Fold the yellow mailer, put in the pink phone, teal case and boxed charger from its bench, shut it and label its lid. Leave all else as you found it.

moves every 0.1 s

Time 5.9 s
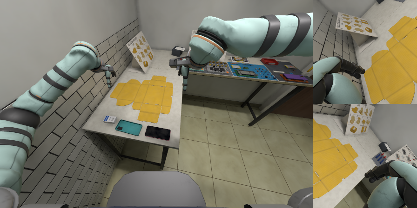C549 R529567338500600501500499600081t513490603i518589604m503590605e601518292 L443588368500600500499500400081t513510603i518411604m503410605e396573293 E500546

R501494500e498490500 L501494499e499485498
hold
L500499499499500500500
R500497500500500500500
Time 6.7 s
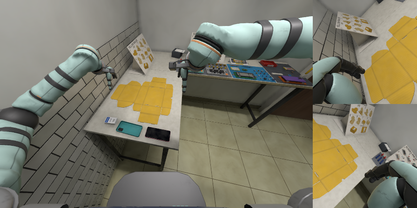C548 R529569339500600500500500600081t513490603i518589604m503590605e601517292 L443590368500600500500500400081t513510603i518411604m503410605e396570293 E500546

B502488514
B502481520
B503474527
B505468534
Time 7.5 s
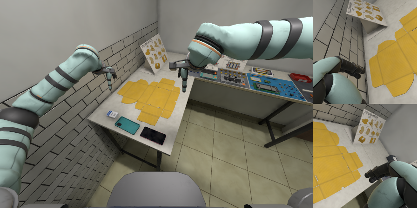C548 R530569340500600500500500600081t513490603i518589604m503590605e600517290 L443590369500600500500500400081t513510603i518411604m503410605e395571295 E500546

B510445561
B510441565
B511437568
B511435570
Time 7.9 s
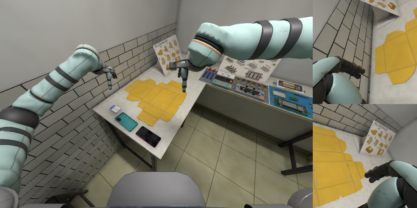C548 R530569340500600500500500600081t513490603i518589604m503590605e599517290 L443590369500600500500500400081t513510603i518411604m503410605e394571296 E500546

B512433573
B513431576
B513430576
R501499500 B513430576
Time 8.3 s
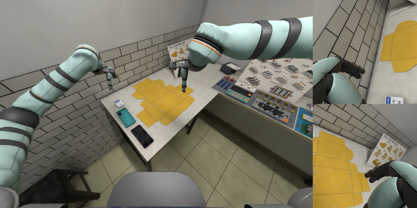C548 R529569340500600500500500600081t513490603i518589604m503590605e599517290 L443590369500600500500500400081t513510603i518411604m503410605e394571296 E500546

B513429577
B513430576
B513431575
B512434573
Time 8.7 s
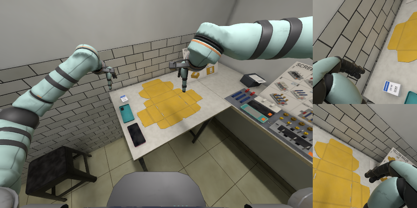C548 R529569340500600500500500600081t513490603i518589604m503590605e598517290 L443590369500600500500500400081t513510603i518411604m503410605e393571296 E500546

B511436571
B511438568
B510441564
B509446559
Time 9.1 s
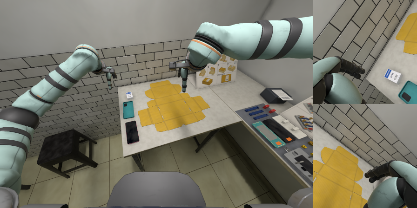C548 R529569339500600500500500600081t513490603i518589604m503590605e599517290 L443590369500600500500500400081t513510603i518411604m503410605e394571295 E500546

B509450555
B508454550
B506459544
B505465538
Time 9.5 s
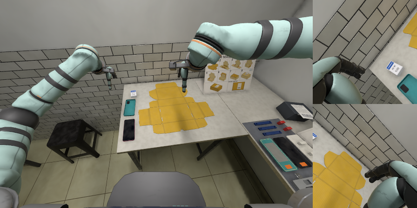C548 R529569339500600500500500600081t513490603i518589604m503590605e599517291 L443590368500600500500500400081t513510603i518411604m503410605e394570294 E500546

R498498498500500500500 B504471532
R497498498 B503476526
B503482519
B502489512
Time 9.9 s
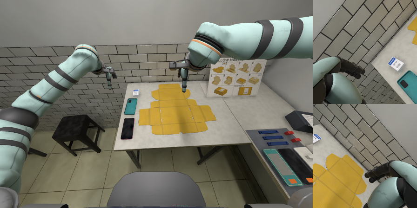C548 R529569339500600500500500600081t513490603i518589604m503590605e599517292 L443590368500600500500500400081t513510603i518411604m503410605e394570293 E500546

B501495505
B502493501
B505482500
B510468501
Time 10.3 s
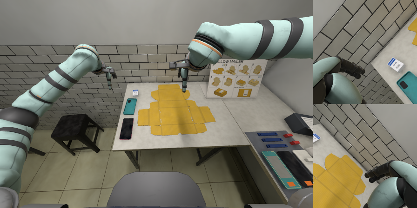C548 R530568339501600500500500600081t513490603i518589604m503590605e603517293 L444590369501600500500500400081t513510603i518411604m503410605e398570293 E500546

B514457501
B516449501
B516446501
B516449501
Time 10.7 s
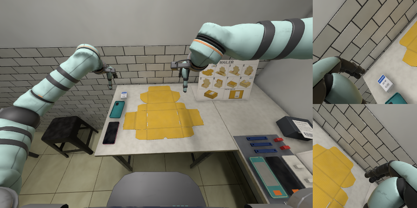C548 R530569339499600500500500600081t513490603i518589604m503590605e597517290 L443590368499600499499499400081t513510603i518411604m503410605e391570292 E500546

B514457501
B510468500
B505482500
hold
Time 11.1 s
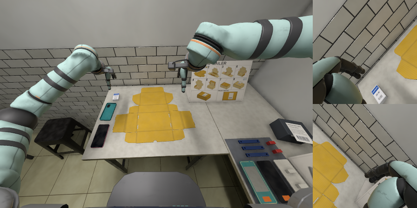C548 R528569339500600500500500600081t513490603i518589604m503590605e598517292 L442590368500600499500499400081t513510603i518411604m503410605e392570291 E500546

hold
hold
hold
hold
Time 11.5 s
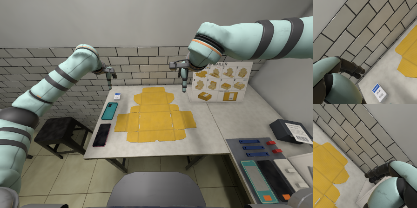C548 R530568339500600500500500600081t513490603i518589604m503590605e602517293 L443590368500600500500500400081t513510603i518411604m503410605e397570293 E500546

hold
hold
hold
hold
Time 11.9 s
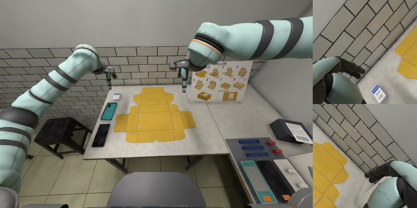C548 R529569339500600500500500600081t513490603i518589604m503590605e600517292 L443590368500600500500500400081t513510603i518411604m503410605e395570292 E500546

hold
R500499499
R499502498498500502500
R495506495495500505500
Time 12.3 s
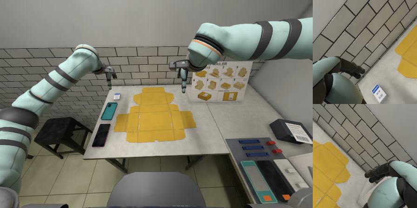C548 R529570339498600498500502600081t513490603i518589604m503590605e601518293 L443590368500600500500500400081t513510603i518411604m503410605e396570293 E500546

R489509492492501508500e498505504
R482513488489502512500e496507506
R476515484485503516500e497510507
R471516481481504519500e497515509
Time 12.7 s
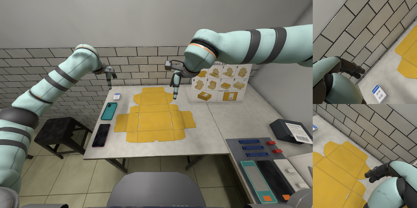C548 R519576333478595479502522598081t513490603i518589604m503590605e600521295 L443590368500600500500500400081t513510603i518411604m503410605e396570293 E500546

R467516479477506523500e497519510
R463512477473510526500e497520510
R459506476469514529500e496525511
R456499479465517531500e496528511
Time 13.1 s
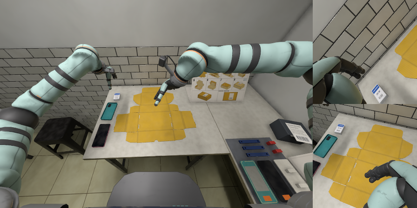C548 R500580322439562451500561579081t513490603i518589604m503590605e598529299 L443590368500600500500500400081t513510603i518411604m503410605e396570293 E500546

R456491485460521533500e497530510
R458485494455526534500e496533509
R463481507451531533500e495537508
R471482523447534532500e496540506
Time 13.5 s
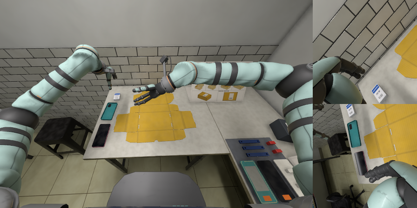C548 R481571323406490467482595525081t513490603i518589604m503590605e596543304 L443590368500600500500500400081t513510603i518411604m503410605e396570293 E500546

R481488538444537531500e495541504
R493500550440540529500e496543501
R504516557437542526500
R514537558435542523500
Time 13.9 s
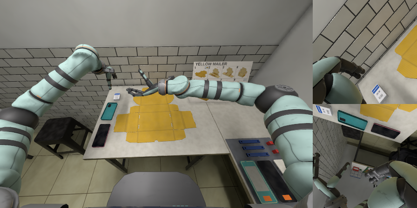C548 R480574349424461552439572466081t513490603i518589604m503590605e594560304 L443590368500600500500500400081t513510603i518411604m503410605e396570292 E500546

R523557551434543521500
R530574539434543517500e494542491
R533582524436541514500e493540490
R532577512443538510500e491533491
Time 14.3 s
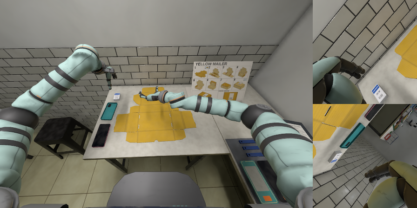C548 R494608366478526594405516473081t513490603i518589604m503590605e591578301 L443590368500600500500500400081t513510603i518411604m503410605e396570292 E500546

R528560507452533505500e488525493
R523541503459527502500e487518496
R518528499464520501500e486513499
R512518494468514501500e487510500
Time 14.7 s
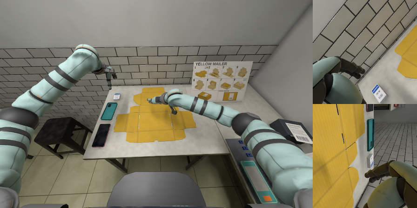C548 R504627366507576565400506504081t513490603i518589604m503590605e586587299 L443590368500600500500500400081t513510603i518411604m503410605e396570293 E500546

R507512488471509502500e487508500
R504509484473505503500e488508499
R501505482475502503500e489507499
R499501482479500504500e490505500
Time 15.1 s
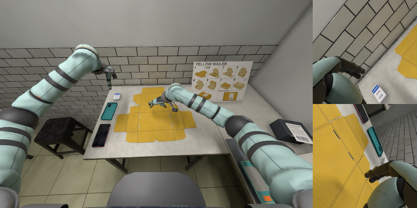C548 R505632358506595529400504508081t513490603i518589604m503590605e581591298 L443590368500600500500500400081t513510603i518411604m503410605e396570292 E500546

R498499484483498505500e492504500
R497498487486498505500e493504500
R499498489489498503500e494503500
R499497492493499502500e496502500
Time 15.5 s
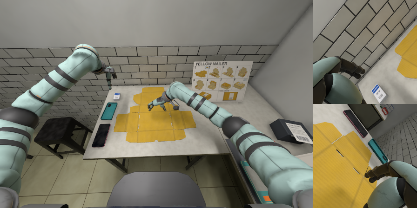C548 R504632353500599510400499505081t513490603i518589604m503590605e579592298 L443590368500600500500500400081t513510603i518411604m503410605e396570292 E500546

R499497496497500502500
hold
hold
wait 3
R502497498
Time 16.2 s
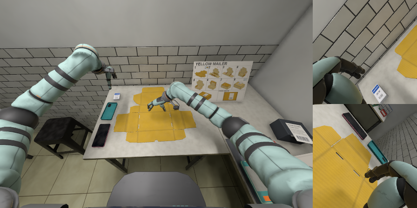C548 R504631352498600509400498505081t513490603i518589604m503590605e579593298 L443590368500600500500500400081t513510603i518411604m503410605e396570292 E500546

hold
hold
hold
L512509483500509500500t500496501i500504501m500504500
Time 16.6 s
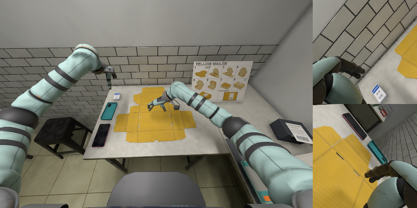C548 R504631352498600509400498505081t513490603i518589604m503590605e579593297 L444590367500600500498500400081t513510603i518411604m503411605e396570292 E500546

L523520468500519500500t500490501i500510501m500510500
L526523462499522500500t500489501i500512501m500512500
L527523461499522501500t500488500i500511500m500512500
L527523462499522501500t500491501i500504501m500502500
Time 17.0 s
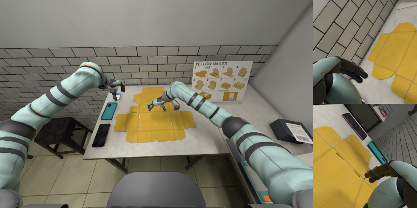C548 R504631352498600509400498505081t513490603i518589604m503590605e579593298 L455601351498600499466499406060t513497605i518425606m504424605e392578286 E500546

L527523462499523500500t500499500i500500499m500501500
L528524462499523500500t500496500i500501500m500502500
L528524462499522500500t501482498i500511499m500508499
L527524462499522500500t500501500i500502500m500502500e505522489
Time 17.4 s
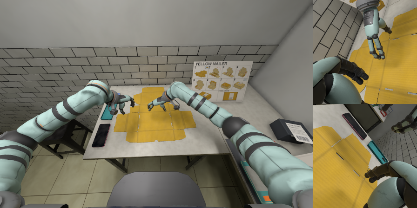C548 R504631352498600509400498505081t513490603i518589604m503590605e579593298 L466612335497600499436498423045t513486605i518431605m504428605e391585281 E500546

L526523462499523500500t500504500m500501500e507522490
L526523462499523500500
L527524462498522500500
L527523463499521500500
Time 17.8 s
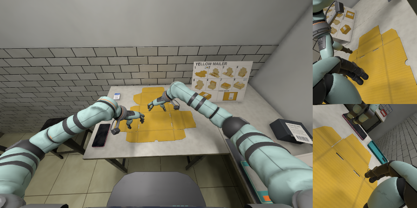C548 R504631352498600509400498505081t513490603i518589604m503590605e579593298 L478623319497600499414497449054t513494605i518427605m504427605e394594277 E500546

L527523463499522500500
L526523463499522501500
L524521465499520500500e515517495
L515512478499512500500e510512496
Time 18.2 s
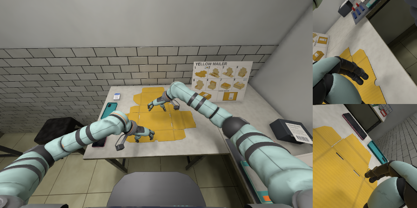C548 R504631352498600509400498505081t513490603i518589604m503590605e579593298 L488633304496600499403496477054t513494605i518427605m504427605e400602275 E500546

L505503492500504500500
hold
hold
hold
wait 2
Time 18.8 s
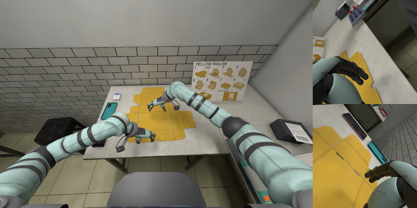C548 R504631352498600509400498505081t513490603i518589604m503590605e579593298 L489633303496600500402496479054t513494605i518427605m504427605e401603274 E500546

L501497499
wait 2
L500499499
hold
R500509498
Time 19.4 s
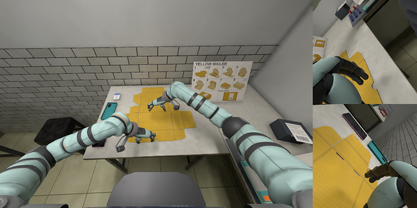C548 R504631352498600509400498505081t513490603i518589604m503590605e579593298 L489633303496600500402496479054t513494605i518427605m504427605e401603274 E500546

R500528498
R500540498 L500506499
R500541498 L500519499
R501532498 L500529498
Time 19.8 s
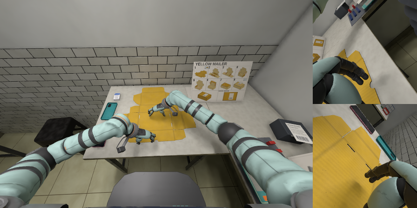C548 R504647352498600508400498505081t513490603i518589604m503590605e575599294 L488637303496600499402496479054t513494605i518427605m504427605e401605272 E500546

R501521498 L500531498
R500511498 L500523498
L500510498
hold
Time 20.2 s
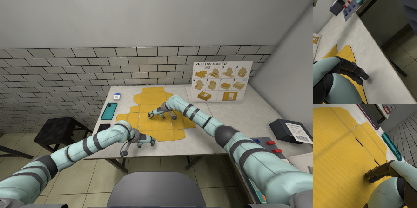C548 R504653352498600509400497505081t512489603i518589604m503589605e573601293 L488648303496600499402496479054t513494605i518427605m504427605e402609268 E500546

R501501500
hold
R501502500 L500502500
R501504500 L500510501
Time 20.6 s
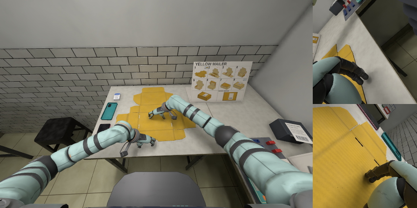C548 R504653352498600509400497505081t513489603i518589604m504589605e573601293 L488649303496600500402496479054t513494605i518427605m504427605e402609268 E500546

R501505499 L500512503
R501505499t501501501m500501501 L500507505
L500503507e504502501
R501505500 L500500508e504501502
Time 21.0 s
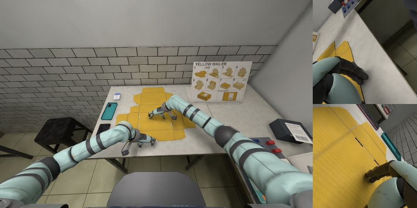C548 R504653352497600509400497505081t512488603i518589604m503589605e573601294 L488652306496600499402496479054t513494605i518427605m504427605e404611268 E500546

Rt501503501 L500499506
Rt501503501
L499498501500500500500m499499500
hold
Rt502504501 L500499501m499499500
Lm498499500
hold
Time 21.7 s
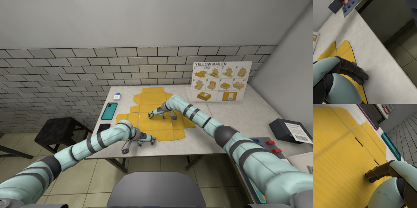C548 R504653353497600510400497505081t512488603i518589604m503590605e573601294 L488652307496600499402496479054t513494605i518427605m504428605e404610269 E500546

L499499502501500500500m498498501
Rt502504501 L499499504503500501500
Rt502505501 L499499504507501500500m498497501
L499499503511503498500m497497500
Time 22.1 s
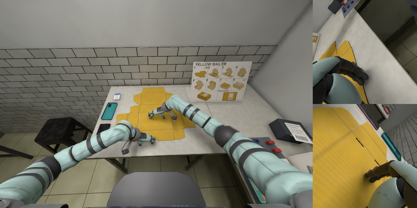C548 R504653353498600510400497505081t512489603i518589604m502591605e573601294 L488652308496600504402497480054t513494605i518427605m505429606e404611268 E500546

Rt503504501m502500501 L498498502514504497500m497496500
Rm502499501 L498498501517505498500m497495500
Rt504504501 L499499501518506498500m497495500
Rt505505501m503498501 L499499501518507499500m497494500
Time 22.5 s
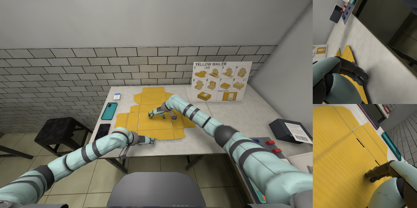C548 R504653353498600510400498505081t511490603i518589604m502592605e573601294 L488652308501596527401504489053t513494605i518427605m504429605e401612260 E500546

Rt505504500m503497501 L498499501518507499500
L498499502517508498500m496494500
Rm503496501 L498499501515509497500m500499500
Rt505504501 L498499501513511497500m502503500
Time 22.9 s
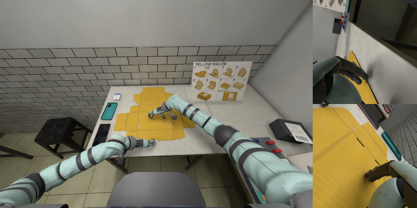C548 R504653353498600509400498505081t512490602i518589604m503592605e573601294 L487652309508586550400508503056t513494605i518427605m501423605e397612254 E500546

Rm502495501 L498497500509510501500
Rm502494501 L498494499505506509500e501499507
L499488504501501511500
L500480510497496508500
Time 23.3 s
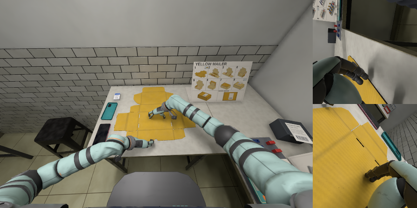C548 R504653353498600510400498505081t512489602i518589604m503591605e573601294 L486649310506582556401498513055t513494605i518427605m503426605e396610258 E500546

Rm503494502 L500482511496495504500
Rt505505501 L500491505
L500497501
Rt505505501m502493502
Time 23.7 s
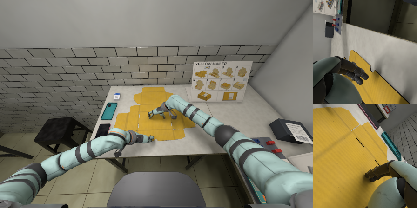C548 R504653353498600510400498505081t512489602i518589604m503592605e573601294 L486645313501584554400495509055t513494605i518427605m503426605e398609262 E500546

hold
Rm502492501
hold
Rm502492501 L500500500
hold
Rt506504501m502493502
hold
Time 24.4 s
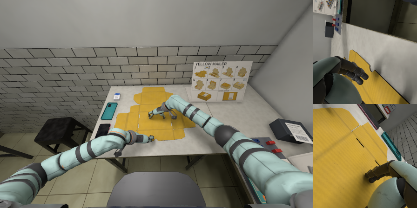C548 R504653353498600510400497505081t513490602i518589604m504588605e573601294 L486645313501584554400495509055t513494605i518427605m503426605e398609262 E500546

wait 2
Rm501495501
hold
Rm501496501
hold
L501499499498499500500
L503499495489494500500
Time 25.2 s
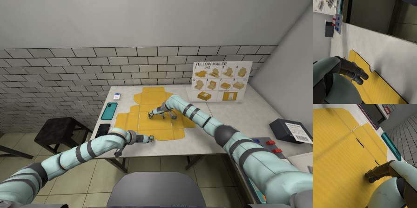C548 R504653353498600510400497505081t513490602i518589604m504588605e573601294 L486645313500586551400496507055t513494605i518427605m503427605e398609262 E500546

Rm501497502 L504500490480489499500
L505500488477487498500
L505500488476486498500
L504501488475486498500
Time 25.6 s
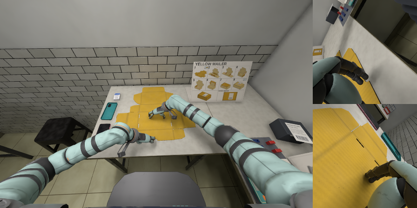C548 R504653353498600510400497505081t513490603i518589604m504589606e573601294 L488646307495598517401497488055t513494605i518427605m503427605e401609266 E500546

L503501489477487498500
Rm500497501 L502500493486492499500
Rm500498501
Rm500498500
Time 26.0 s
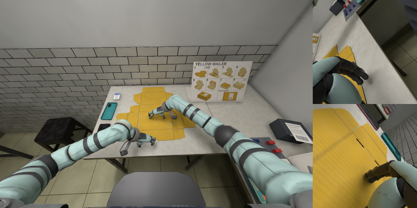C548 R504653353498600510400497505081t513490603i518589604m504589606e573601294 L488647304496600499402496479055t513494605i518427605m503427605e402609269 E500546

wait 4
Rm500499501
hold
hold
R501507498 L498508502500501500500e502504495
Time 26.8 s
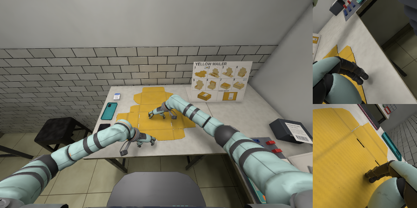C548 R504653353498600510400498505081t513490603i518589604m504589605e573601294 L488647304496600499402496479055t513494605i518427605m503427605e402609269 E500546

L497516505
L498514506
L499507506
Rm501500501 L500502507
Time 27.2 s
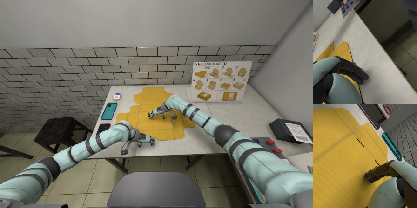C548 R504653353498600510400498505081t513490603i518589604m503589605e573601294 L487653306496600499402496480055t513494605i518427605m503427605e404611267 E500546

L500499508
L500499505
hold
hold
